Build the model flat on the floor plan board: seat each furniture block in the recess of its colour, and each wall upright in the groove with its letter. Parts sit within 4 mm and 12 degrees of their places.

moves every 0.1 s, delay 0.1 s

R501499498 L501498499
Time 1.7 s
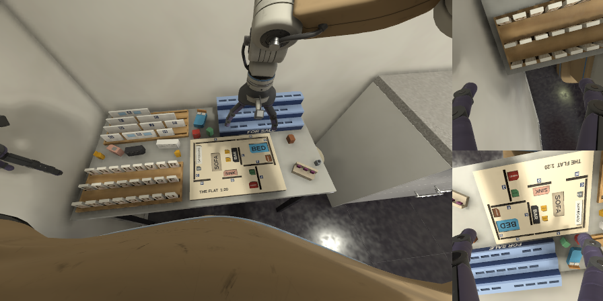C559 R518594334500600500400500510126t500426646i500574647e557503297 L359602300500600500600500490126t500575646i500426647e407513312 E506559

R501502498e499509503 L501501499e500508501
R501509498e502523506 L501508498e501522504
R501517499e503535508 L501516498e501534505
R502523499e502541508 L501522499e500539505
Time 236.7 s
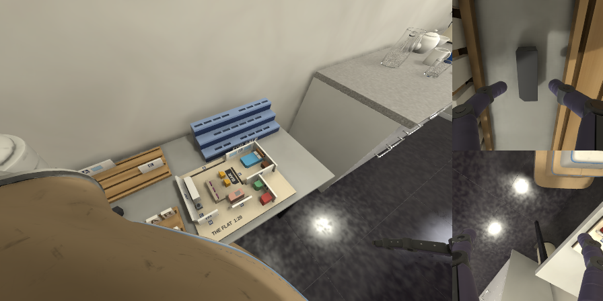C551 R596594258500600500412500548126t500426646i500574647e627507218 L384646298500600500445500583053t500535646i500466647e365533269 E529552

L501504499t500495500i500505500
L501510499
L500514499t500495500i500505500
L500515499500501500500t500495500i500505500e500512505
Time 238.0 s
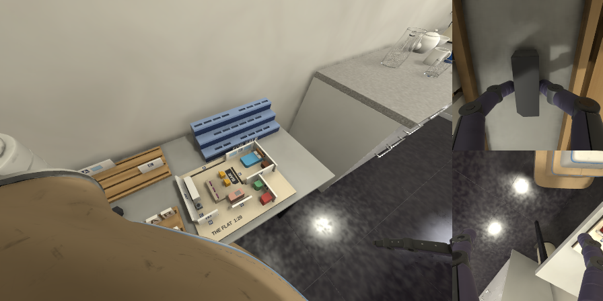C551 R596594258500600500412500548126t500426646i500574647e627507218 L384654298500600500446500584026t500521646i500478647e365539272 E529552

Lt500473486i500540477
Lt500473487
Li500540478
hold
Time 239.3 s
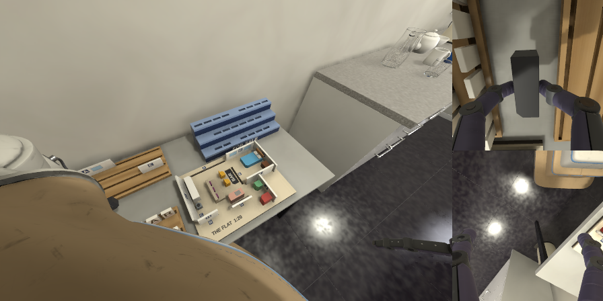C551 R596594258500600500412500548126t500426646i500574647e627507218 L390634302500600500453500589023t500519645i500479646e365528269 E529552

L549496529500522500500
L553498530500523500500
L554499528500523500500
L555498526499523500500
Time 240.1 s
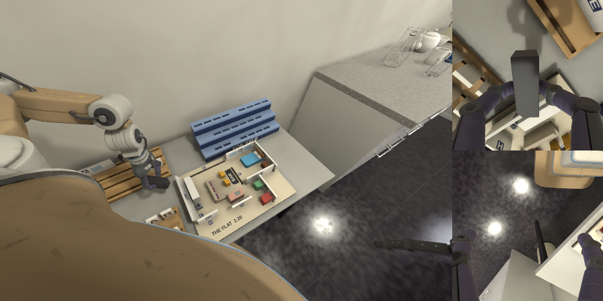C551 R596594258500600500412500548126t500426646i500574647e626506217 L435633326500600499518501598023t500519645i500479646e384542319 E529552

L560498520500522500500e563494543
L558498518500522500500e565487534
L559498517501522500500e565489526
L560498515500522499500e564494518
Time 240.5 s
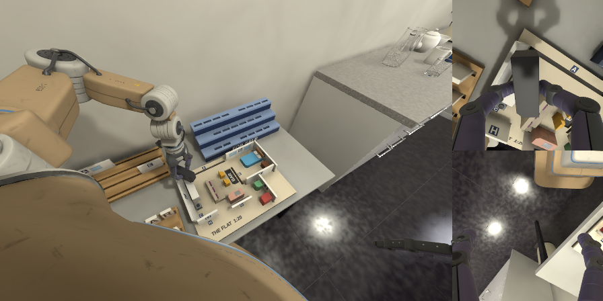C552 R596593258500600500412500548126t500426646i500574647e626506217 L460632335499600499549502587023t500519645i500479646e410540338 E529552

L561498513500521499500e561498511
L560498512500521499500
L558502509500521499500
L553506506501519499500
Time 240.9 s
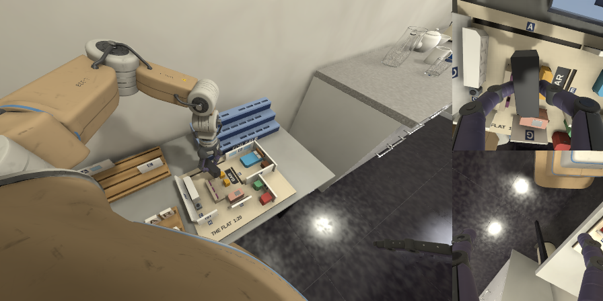C552 R596593257500600500412500548126t500426646i500574647e626506217 L489633341499600498576502565023t500519645i500479646e442538343 E529552

L545515504501516499500
L534522503501513500500
L518526502501508500500
L508527500
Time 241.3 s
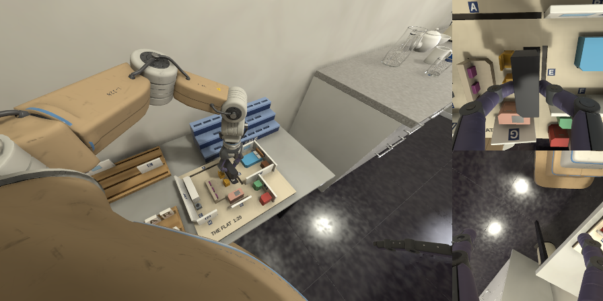C551 R596593257500600500412500548126t500426646i500574647e626506217 L503640343498600499587503549023t500519645i500479646e457542340 E529552

L501521500500501499500
L498512499500500499500
L498505499
hold
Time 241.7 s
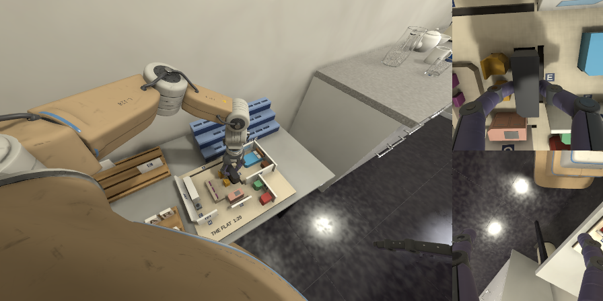C552 R596593257500600500412500548126t500426646i500574647e626506217 L505648343498600498588502548023t500519645i500479646e461548338 E529552

hold
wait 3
L497499500
hold
hold
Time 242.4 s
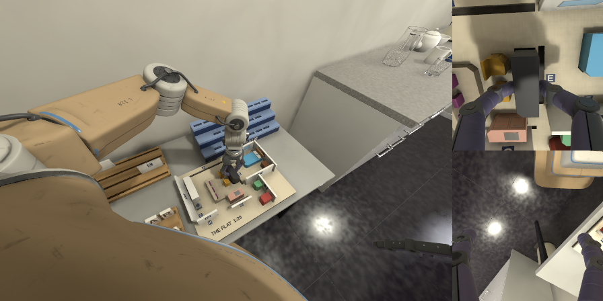C551 R596593257500600500412500548126t500426646i500574647e626506217 L504648343499600499587502548023t500519645i500479646e461548338 E529552

hold
L499499499
L498501499499500500500
L498502499
L499503499
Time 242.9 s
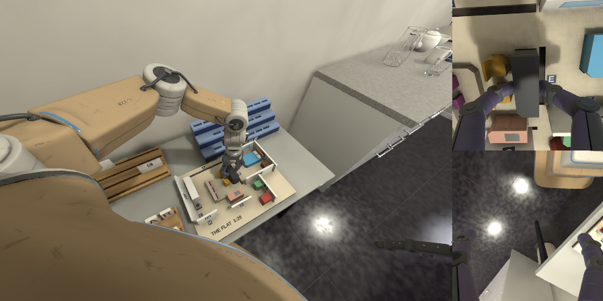C551 R596593257500600500412500548126t500426646i500574647e626506217 L504649343498600498588502548023t500519645i500479646e460549338 E529552

L499504500
L499504500
L499502499
L498500499
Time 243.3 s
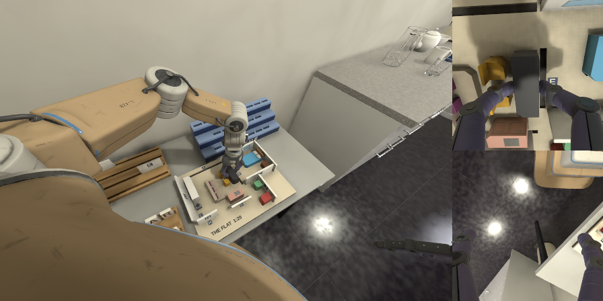C551 R596593257500600500412500548126t500426646i500574647e626506217 L504651343498600498588502548023t500519645i500479646e461550338 E529552

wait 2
Lt500480492i500532485
Lt500493498i500512497
Lt500501500i500499500
Lt500503500i500497500
Lt500504500i500496500
hold
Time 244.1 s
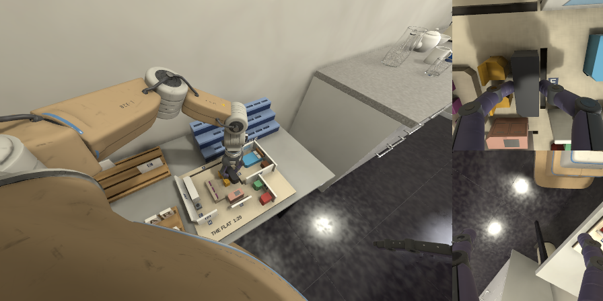C551 R596593257500600500412500548126t500426646i500574647e626506217 L504651343499600498587502548027t500521645i500477647e461550338 E529552

L499499499
Lt500502500i500498500
Lt500503500
hold
L499497499
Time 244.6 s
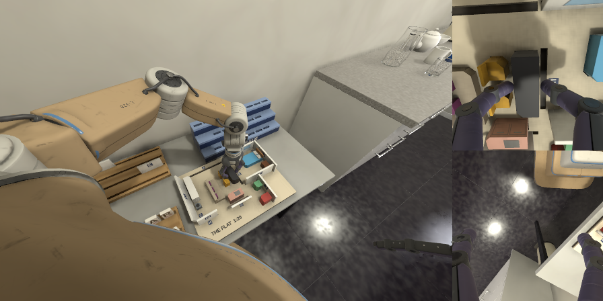C551 R596593257500600500412500548126t500426646i500574647e626506217 L504651343498600498587502548035t500525645i500474647e461550338 E529552

L499491499
L499483498500498499500
L500472494501492499500t500501501
L501465489501485500500
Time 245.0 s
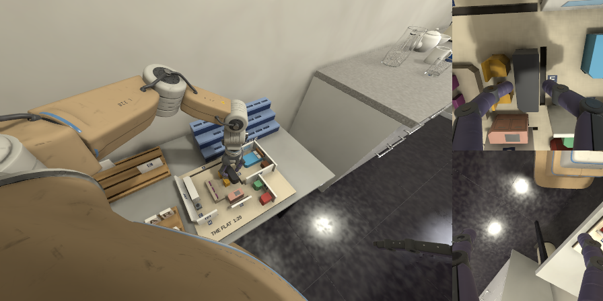C552 R596593257500600500412500548126t500426646i500574647e626506217 L504648342499600498587502549037t500527645i500473647e460548338 E529552

L503471481501476501500
L505484476500469501500e508496498
L506493472500463501500e513498496
L506497470501461501500e516498495
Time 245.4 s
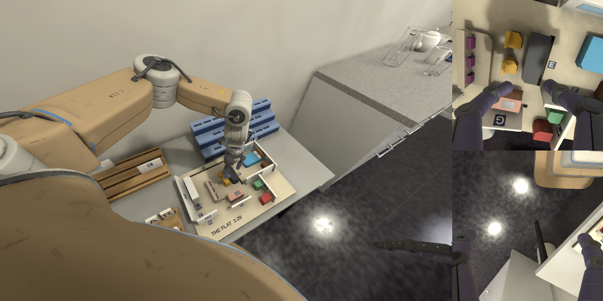C551 R596594257500600500412500548126t500426646i500574647e626506217 L506637334499600499561501579038t500528646i500473647e460544339 E529552

L506499469501459501500e519496494
L506499470501458501500e519497493
L506499470500458501500e519498492
L505499470500459502500e519498491
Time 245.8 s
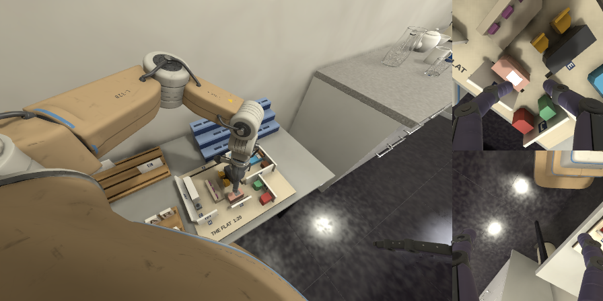C551 R596594257500600500412500548126t500426646i500574647e626506217 L509637323498600500514500599038t500528646i500473647e465542337 E529552

L505499475500465501500e516498492
L504499479500471501500e513501493
L502499485499479501500
L500499491499487500500
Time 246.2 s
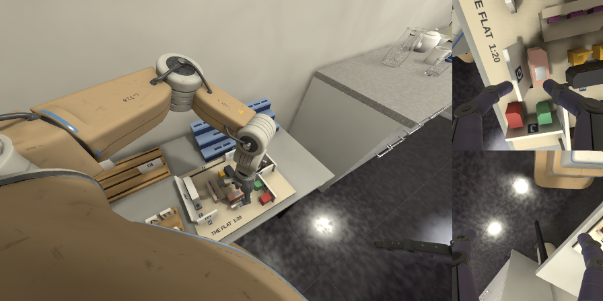C551 R596594257500600500412500548126t500426646i500574647e626506217 L511637312496600499462499593038t500528646i500473647e472542334 E529552

L500499495500494500500
L499499498500498500500
hold
hold
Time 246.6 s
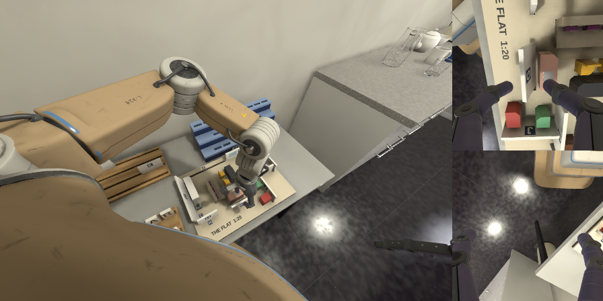C551 R596594258500600500412500548126t500426646i500574647e626506217 L512637310496600498451499587038t500528646i500473647e473543333 E529552

L498504500
L498510500
L498514500
L498515499
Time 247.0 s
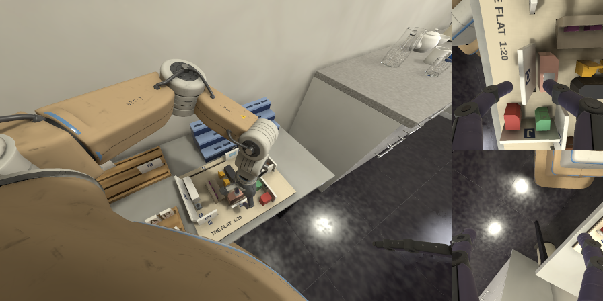C551 R596594258500600500412500548126t500426646i500574647e626506217 L512639310496600498451500587038t500528646i500473647e473545333 E529552

L499512500500500499500
L499507500
hold
hold
